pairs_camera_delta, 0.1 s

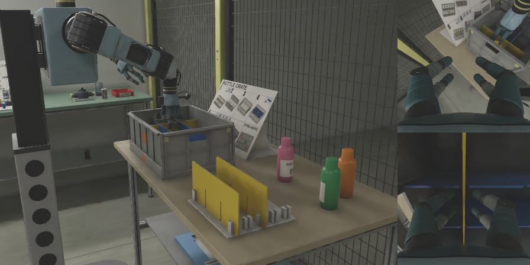R -116 -35 1654, 1 97 26, 44 22 -87, 30, tips 19 -23 131, 19 23 131, -19 23 131, -19 -23 131. L -274 -257 1857, 74 67 -7, -32 26 -91, 40, tips 19 28 131, 19 -28 131, -19 -28 131, -19 28 131. Base. Camera 525, -2 -96 -27

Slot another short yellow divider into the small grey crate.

R: position x=+0 y=-11 z=-3 grip=+1 thumb thumb_x=+0 thumb_y=+0 thumb_z=+0 index index_x=+0 index_y=+1 index_z=+0 middle middle_x=+0 middle_y=+0 middle_z=+0 ring ring_x=+0 ring_y=-1 ring_z=+0 | L: position x=+0 y=+0 z=+0 grip=+1 thumb thumb_x=+0 thumb_y=+1 thumb_z=+0 index index_x=+0 index_y=+0 index_z=+0 middle middle_x=+0 middle_y=+0 middle_z=+0 ring ring_x=+0 ring_y=+1 ring_z=+0 | base forward=+0 left=+0 turn_left=+0.0
